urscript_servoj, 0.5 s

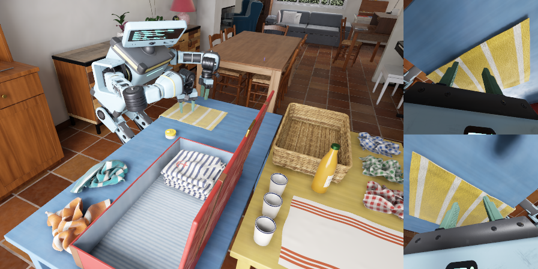R joints 126 36 -84 111 98 -89 -57, 466 -106 83, -4 13 -99, -74 -67 -6, 55. L joints 121 37 -78 112 95 -93 -57, 468 114 84, -3 -14 -99, 74 -67 8, 55. Torso joints 287. Base. Camera 1074 -1236 740, -35 77 -54, 90 43 4
servoj([2.2025, 0.6260, -1.4608, 1.9425, 1.7121, -1.5592, -0.9863]) # right
rq_move(126) # right
servoj([2.1192, 0.6428, -1.3573, 1.9553, 1.6625, -1.6230, -0.9880]) # left
rq_move(127) # left
set_torso([0.287])
set_base([0.000, 0.000, 0.0000])

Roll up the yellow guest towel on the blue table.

servoj([2.1712, 0.5275, -1.4703, 1.6933, 1.6486, -1.5851, -1.4887]) # right
servoj([2.1177, 0.5353, -1.3944, 1.6945, 1.6059, -1.6304, -1.4935]) # left
set_base([0.000, 0.000, -0.0001])
